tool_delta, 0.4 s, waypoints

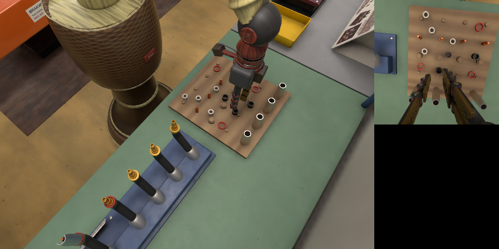R 120 618 382, -2 100 0, 51 1 86, 30. Camera 711, -4 90 44, 100 5 0

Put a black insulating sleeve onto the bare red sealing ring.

R497509541500499503500
